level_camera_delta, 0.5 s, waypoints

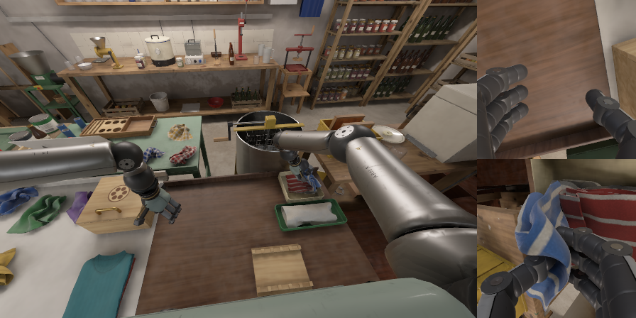R 365 680 524, 61 79 7, -78 61 -9, 2, tips 0 -7 143, 23 7 145, 0 12 147, -23 6 145. L -289 602 275, -2 100 -1, -96 -2 27, 60, tips 0 40 145, 23 -37 147, 0 -37 147, -23 -38 147. Base. Camera 777, 0 73 69, 100 0 0

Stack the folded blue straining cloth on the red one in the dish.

R486518498498500511498t500509496i500497499m500492498r500498499 L499500500t500499500i500500500m500500500r500500500 B500500500
